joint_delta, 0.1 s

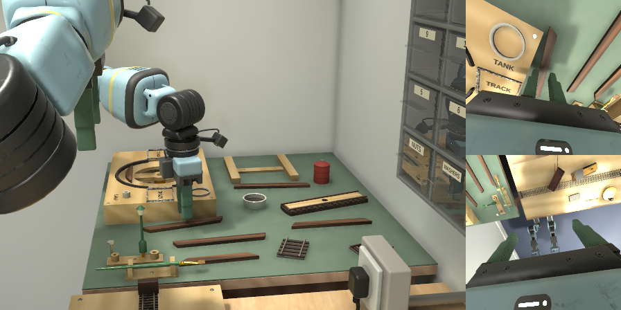R joints 135 25 -67 103 -69 115 -95, 422 -95 1119, 0 0 -100, 0 -100 0, 110. L joints 117 45 -95 89 88 -83 -126, 567 274 838, 1 1 -100, 17 -99 -1, 21. Torso joints 366. Base. Camera 479 -835 1316, 16 94 -31, 99 -17 0

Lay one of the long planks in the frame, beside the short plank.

L496501500500499504497500 B500500500
